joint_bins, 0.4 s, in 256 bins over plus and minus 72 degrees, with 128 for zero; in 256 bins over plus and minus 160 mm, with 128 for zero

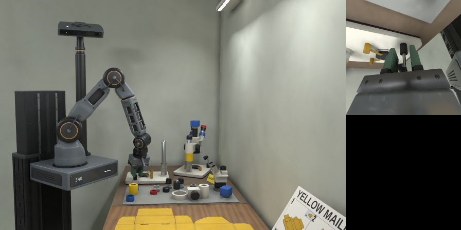R joints -51 34 128 40 31 35, 217 289 865, -32 13 -94, -37 -93 0, 30. Torso joints 546. Base. Camera 1277 -910 1306, -57 82 -9, 82 57 1

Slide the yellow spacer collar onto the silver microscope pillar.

133 114 128 114 141 140 80 128 128 128 128
